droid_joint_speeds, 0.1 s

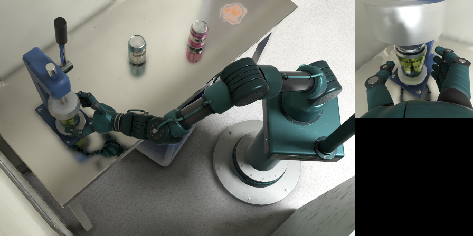R joints -25 48 86 39 -15 117, 843 163 973, 91 -24 -34, -26 -97 0, 90, tips 0 -56 145, 35 53 147, 12 52 147, -12 53 147, -35 53 147. Camera 611 726 2373, -7 -38 -92, -100 -3 8

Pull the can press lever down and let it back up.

[-0.12, -0.43, 0.63, -0.04, -0.13, 0.13, 0.28, 0.000, 0.000, 0.000, 0.000, 0.000, 0.000, 0.000, 0.000, 0.000, 0.000, 0.000, 0.000, 0.000, 0.000, 0.000]
